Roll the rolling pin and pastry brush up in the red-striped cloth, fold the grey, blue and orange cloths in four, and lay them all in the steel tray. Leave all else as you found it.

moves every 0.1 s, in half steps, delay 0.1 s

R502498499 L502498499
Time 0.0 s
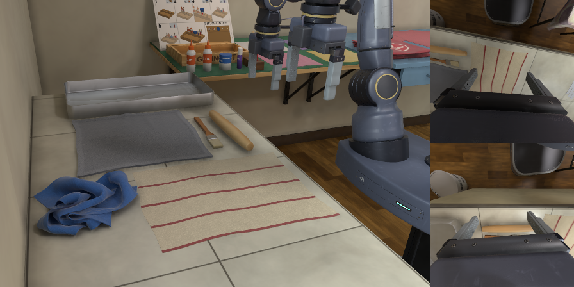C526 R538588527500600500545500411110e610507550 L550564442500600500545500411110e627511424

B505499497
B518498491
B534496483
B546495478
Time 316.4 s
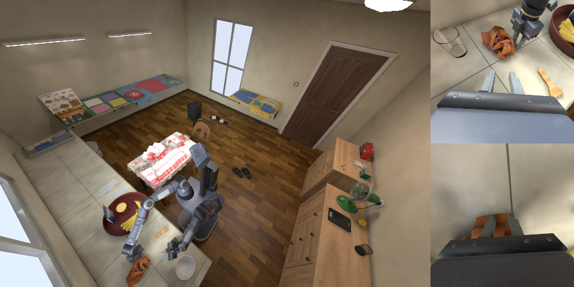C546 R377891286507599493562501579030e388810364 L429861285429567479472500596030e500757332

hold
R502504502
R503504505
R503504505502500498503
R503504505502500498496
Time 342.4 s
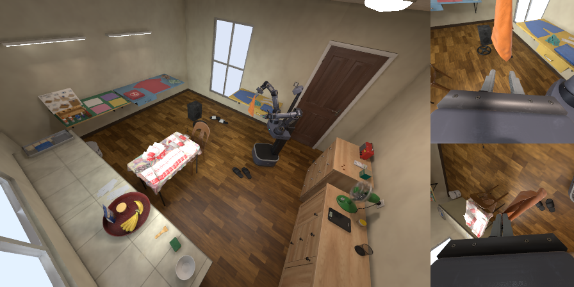C546 R674757771447584493585553495002e762752804 L701801709464550579591500542030e796749652

B541486497
B544484497
B547483497
B552481496
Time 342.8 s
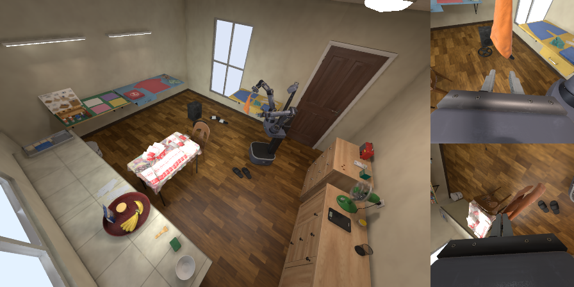C546 R656757780447584494585553494002e744752812 L683801718465550579591500541030e777749660

B554480495
B557480495
B560479496
B564477496
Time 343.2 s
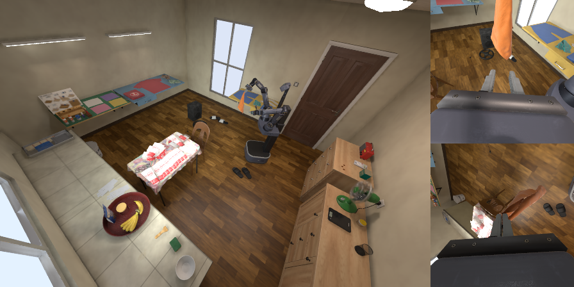C546 R632757792447584494585553493002e720752823 L658801730466550580592500539030e751749671

B564477495
B568476494
B569475495
B570475495
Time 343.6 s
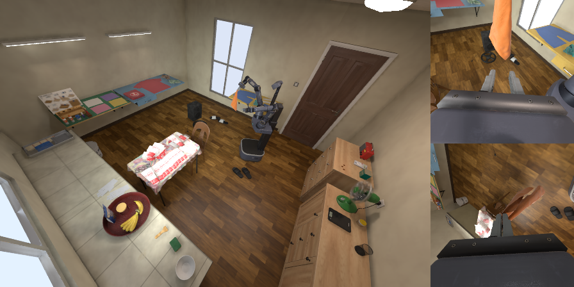C546 R604757807447584495585553492002e694752836 L629802744467550580592500538030e722749683

B570475495
B569475494
B570475495
B569475495
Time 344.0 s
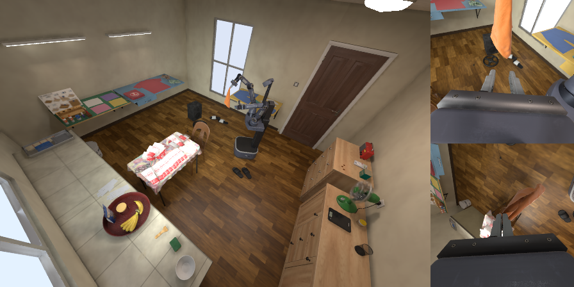C546 R571757824447585496584553490002e665752851 L595802761469550581593500536030e691749697

B568475495
B568476494
B564477495
B564477495
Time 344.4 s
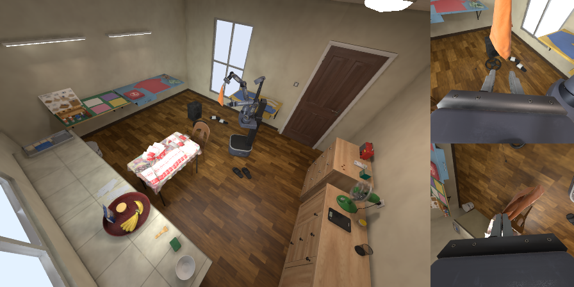C546 R547757838447584497584553489002e638752865 L570801775470550581594500535030e661749711

B560478496
B559479495
B557480496
B553481496
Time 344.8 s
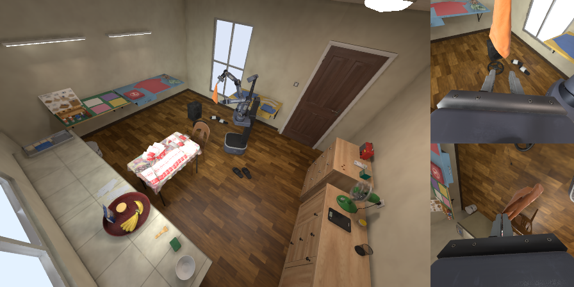C546 R523757852446584497584553488002e614752878 L546801788471550582594500534030e636749723

B548483496
B545484496
B540486497
B536487498
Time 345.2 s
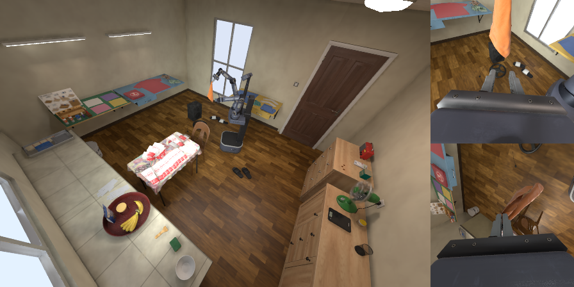C546 R505757863447585498584553487002e597752888 L527802799472550582594500533030e616749733

B532488498
B527490498
B523492498
B517494498
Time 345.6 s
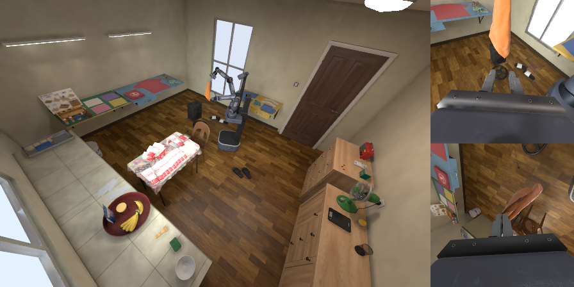C546 R494757870447585498584553486002e586752894 L515802806472550582595500532030e604749739

B512496499
B508498500
hold
hold
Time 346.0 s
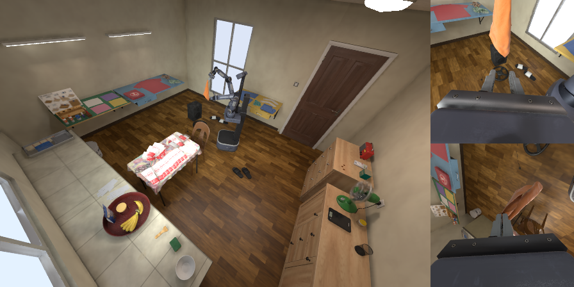C546 R490757872447585498584553486002e582752896 L511802808472550582595500532030e601749741

hold
hold
hold
hold
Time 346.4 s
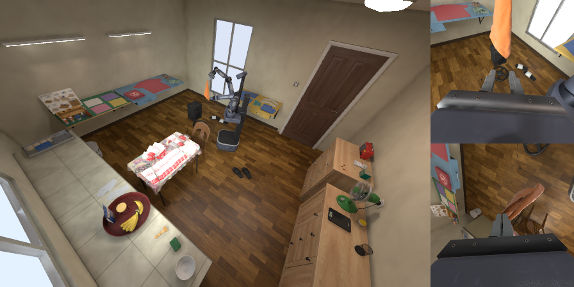C546 R491757872447584498584553486002e582752896 L512801807472550582595500532030e600749741

hold
hold
hold
hold
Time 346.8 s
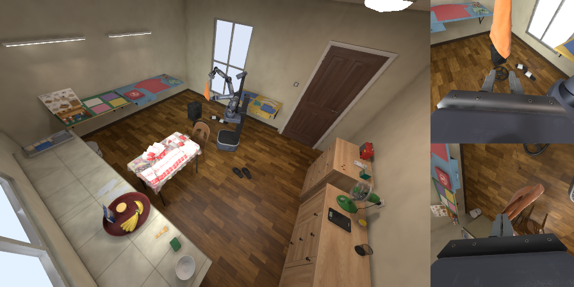C546 R491757872447585498584553486002e582752896 L512801807472550582595500532030e600749741

hold
hold
hold
hold
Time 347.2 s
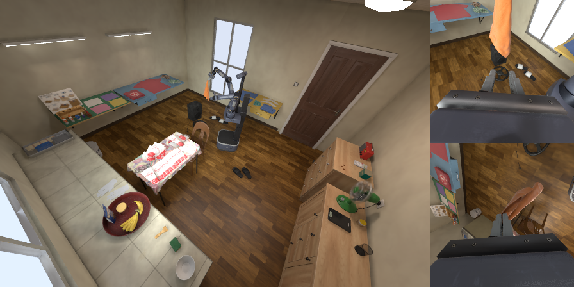C546 R491757872447585498584553486002e582752896 L512801807472550582595500532030e600749741

hold
hold
hold
hold
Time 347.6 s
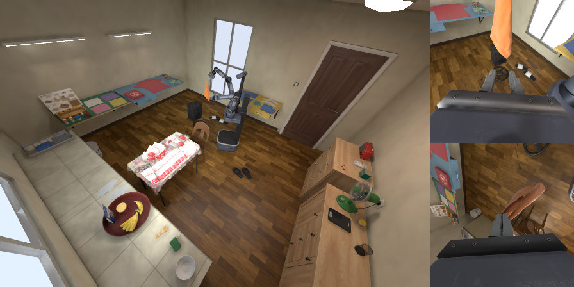C546 R491757872447585498584553486002e582752896 L512801807472550582595500532030e600749741

hold
hold
hold
hold
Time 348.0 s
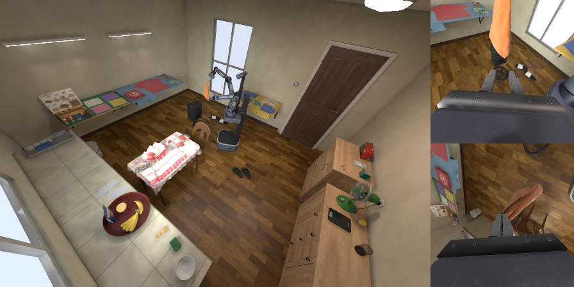C546 R491757872447585498584553486002e582752896 L512801807472550582595500532030e600749741

hold
hold
hold
hold
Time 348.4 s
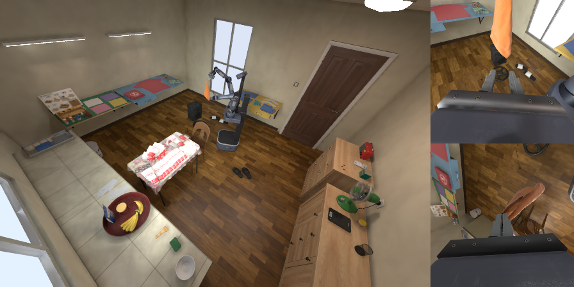C546 R491757872447585498584553486002e582752896 L512801807472550582595500532030e600749741

hold
hold
hold
hold
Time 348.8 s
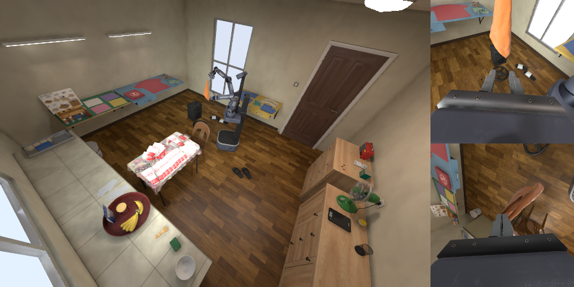C546 R491757872447585498584553486002e582752896 L512801807472550582595500532030e600749741

hold
B503499501
B510498504
B518497507
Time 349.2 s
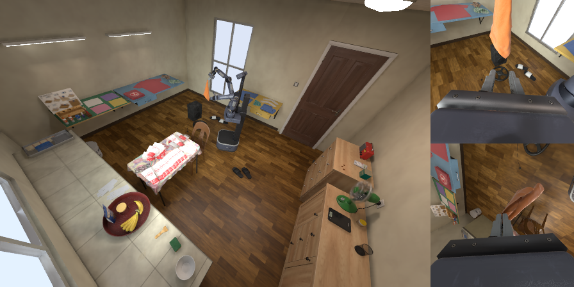C546 R489757871446584498584553487002e580752896 L511801807472550582595500533030e599749741

B526495511
B532493513
B538492516
B546492519
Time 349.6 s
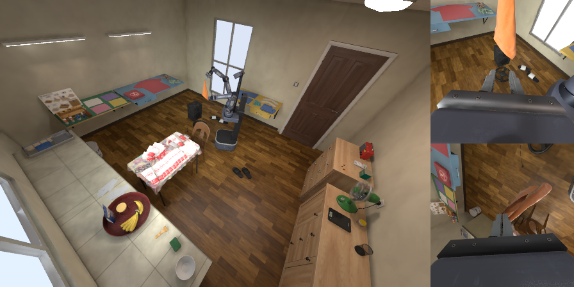C546 R474757871447584496584553490002e564752899 L498801808469550581593500536030e589749745

B552491521
R498500500 B556490523
B560489524
B565488526
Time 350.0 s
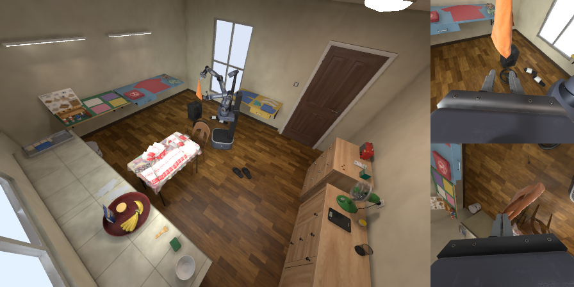C546 R448757868447584492585553496002e536752902 L476801807463550579591500543030e571749750

B567487527
B570487529
B569488528
B569488528
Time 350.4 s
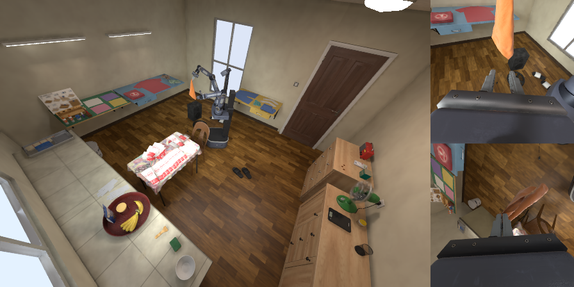C546 R415757863448585488585552503002e500752904 L448802804457550575587500550030e549749755

B571487529
B569487529
B566488527
B562489525
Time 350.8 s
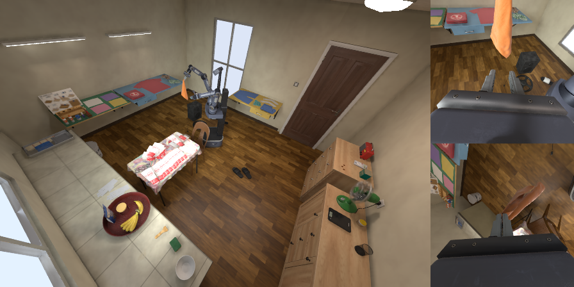C546 R383757854449585484585552510002e465752902 L421802798451550571582500557030e525749759

B559489524
B554490522
B550491520
B543492518
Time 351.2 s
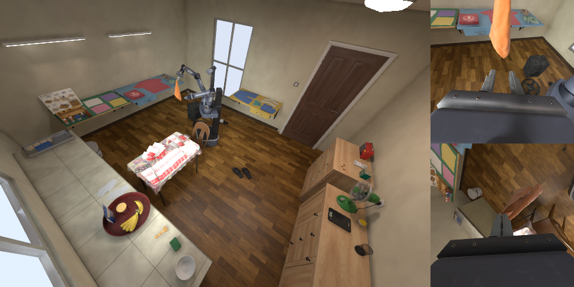C546 R358757845451585480584553516002e436752899 L400802792446550568578500563030e507749760

B537492516
B529494512
B522496509
B515497506
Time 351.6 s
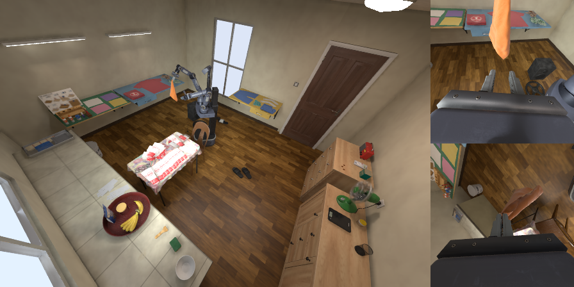C546 R344757839451585478583553519002e421752896 L388801787443550565575500566030e497749760

B509498503
B505499501
B507500501
B514500501
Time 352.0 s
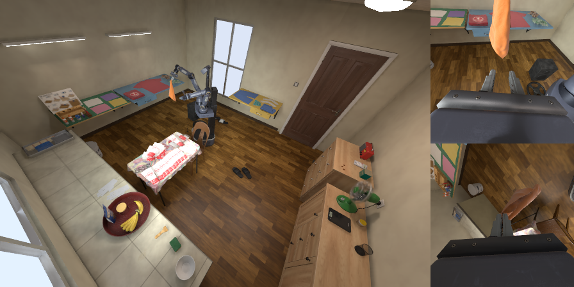C546 R341756838451584478582553520002e417752895 L386801787443550565575500566030e494749759

B523500501
B531499501
B538499502
B543499503
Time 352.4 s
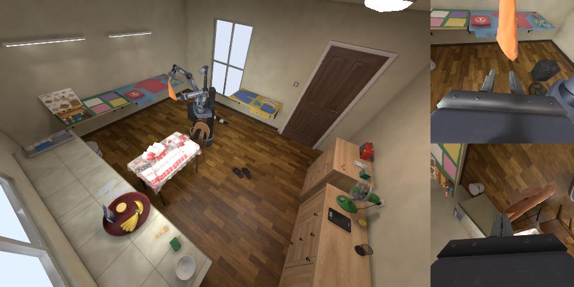C546 R329757834451585478583553520002e404752892 L374802783442550565575500567030e481749757

B550499503
B554499503
B560498503
B562498503
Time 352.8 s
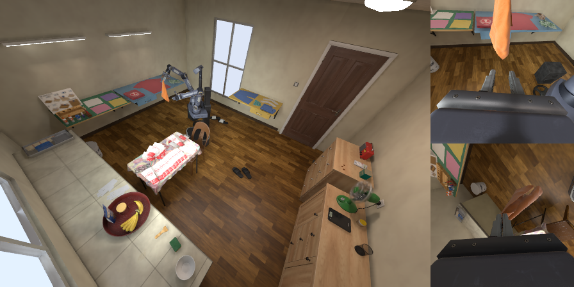C546 R303757826452585477582553521002e381752886 L348802776442550564574500567030e459749751

B567499504
B570499504
B570498504
B572498504
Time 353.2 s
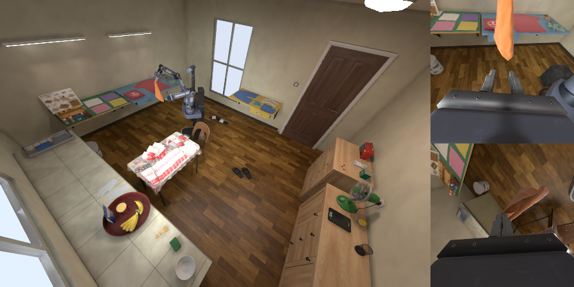C546 R274757817452585477582553522002e351752878 L319801767441550564573500568030e431749744

B572498504
B570499504
B569499504
B566499504
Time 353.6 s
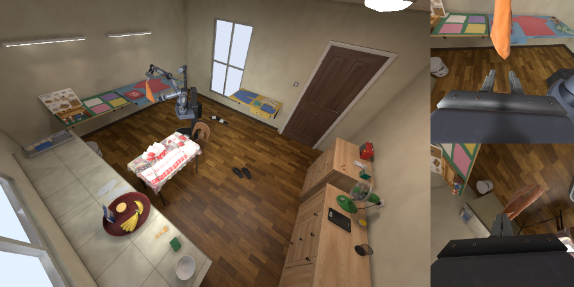C546 R248757809452585476582553523002e321752869 L294802759440550563572500569030e403749736

B563498504
B558498503
B555499503
B548499503
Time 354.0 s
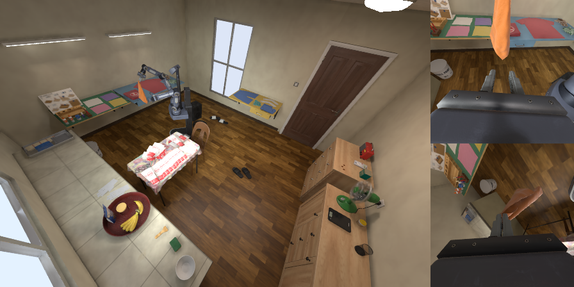C546 R222757801452585476582553524002e295752862 L269802752440550562572500570030e378749730

B541499502
B535499502
B529499502
B522499501
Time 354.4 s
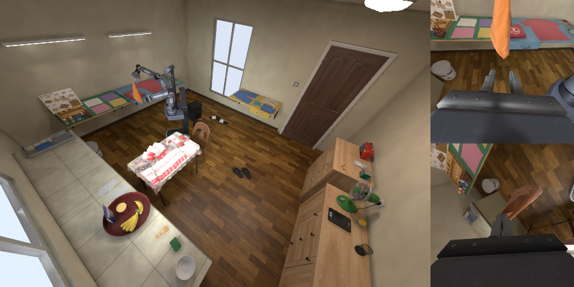C546 R207757795453585475581553524002e279752857 L254801747439550562571500570030e364749725

B514500500
hold
B504500502
B508499504
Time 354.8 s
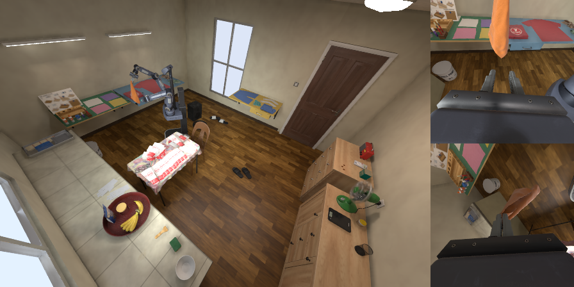C546 R204756794452584475581553524002e275752856 L251801745439550562571500570030e360749724

B516497506
B524496508
B531496511
B537495514
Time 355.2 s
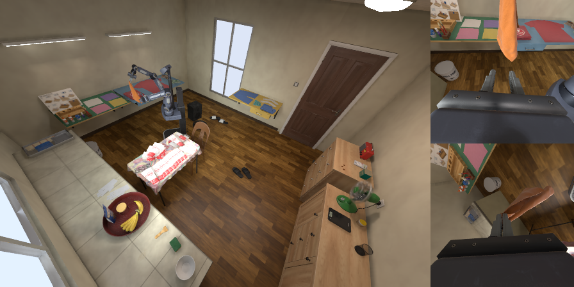C546 R194757789453584474581553526002e264752852 L243801742437550560569500572030e352749723

B543494516
B550494518
B554493520
B559493522
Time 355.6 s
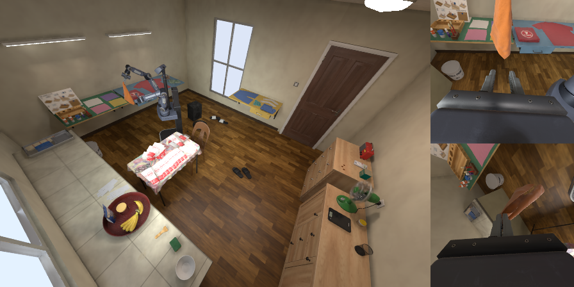C546 R172757775455585471579553531002e241752844 L223802730434550556565500576030e336749720

B562492523
B566492524
B570491525
B570491525
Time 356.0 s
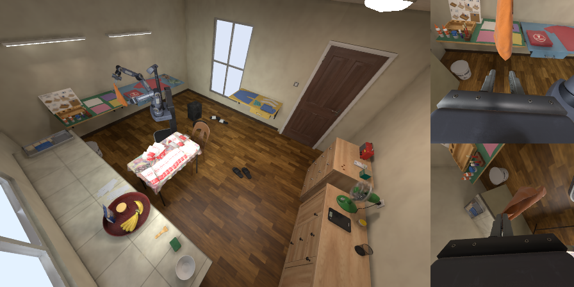C546 R146757756457585468576553537002e211752830 L200802716430550551559500581030e314749714

B571491526
B571492527
B571492526
B569492525
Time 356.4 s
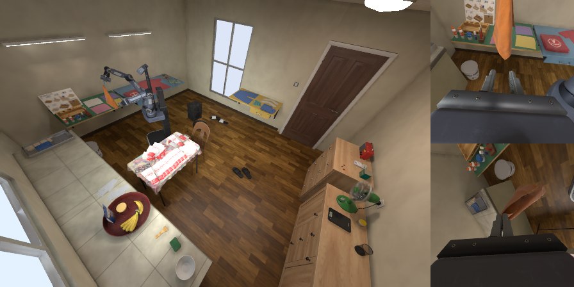C546 R123757737460585465574553542002e179752813 L180802700427550546553500585030e291749705

B567491525
B564492524
B560492522
B558493521
